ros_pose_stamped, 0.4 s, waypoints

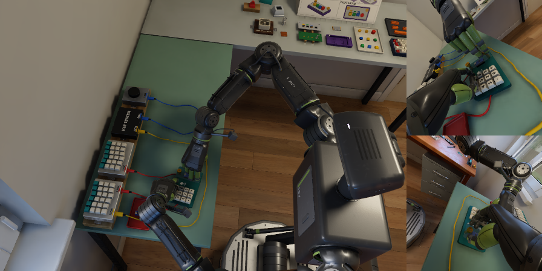R 417 -152 55, -1 6 -100, 26 96 5, 21, tips 15 29 124, 23 65 125, 6 65 125, -10 40 66, -22 39 60. L 508 -66 12, -1 -10 -99, 6 99 -10, 0, tips 33 -78 94, 29 -110 121, 6 -40 64, -10 -38 59, -22 -38 55. Base. Camera 379 390 1140, 3 -55 -84, -99 -12 4
right_pose: {position: {x: 0.4165, y: -0.1519, z: 0.0553}, orientation: {x: -0.132, y: -0.991, z: -0.028, w: 0.009}}
right_gripper: {position: 0.0207}
right_thumb: {thumb_x: 0.0149, thumb_y: 0.0292, thumb_z: 0.1243}
right_index: {index_x: 0.0234, index_y: 0.0650, index_z: 0.1252}
right_middle: {middle_x: 0.0060, middle_y: 0.0648, middle_z: 0.1252}
right_ring: {ring_x: -0.0099, ring_y: 0.0400, ring_z: 0.0657}
right_little: {little_x: -0.0215, little_y: 0.0393, little_z: 0.0597}
left_pose: {position: {x: 0.5082, y: -0.0655, z: 0.0123}, orientation: {x: -0.029, y: -0.998, z: 0.052, w: 0.002}}
left_gripper: {position: 0.0000}
left_thumb: {thumb_x: 0.0331, thumb_y: -0.0780, thumb_z: 0.0944}
left_index: {index_x: 0.0288, index_y: -0.1095, index_z: 0.1208}
left_middle: {middle_x: 0.0057, middle_y: -0.0401, middle_z: 0.0644}
left_ring: {ring_x: -0.0101, ring_y: -0.0377, ring_z: 0.0586}
left_little: {little_x: -0.0222, little_y: -0.0378, little_z: 0.0545}
base: {forward: 0.0000, left: 0.0000, turn_left: 0.000}

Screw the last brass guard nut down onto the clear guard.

right_pose: {position: {x: 0.4191, y: -0.1525, z: 0.0546}, orientation: {x: 0.254, y: -0.967, z: -0.029, w: 0.015}}
right_gripper: {position: 0.0205}
right_thumb: {thumb_x: 0.0151, thumb_y: 0.0298, thumb_z: 0.1241}
right_index: {index_x: 0.0233, index_y: 0.0651, index_z: 0.1252}
right_middle: {middle_x: 0.0060, middle_y: 0.0641, middle_z: 0.1252}
right_ring: {ring_x: -0.0100, ring_y: 0.0407, ring_z: 0.0653}
right_little: {little_x: -0.0215, little_y: 0.0387, little_z: 0.0599}
left_pose: {position: {x: 0.5061, y: -0.0628, z: -0.0036}, orientation: {x: -0.030, y: -0.999, z: 0.019, w: 0.000}}
left_thumb: {thumb_x: 0.0330, thumb_y: -0.0789, thumb_z: 0.0945}
left_index: {index_x: 0.0268, index_y: -0.0955, index_z: 0.1258}
left_ring: {ring_x: -0.0102, ring_y: -0.0376, ring_z: 0.0589}
left_little: {little_x: -0.0220, little_y: -0.0379, little_z: 0.0544}
base: {forward: 0.0000, left: 0.0002, turn_left: 0.000}
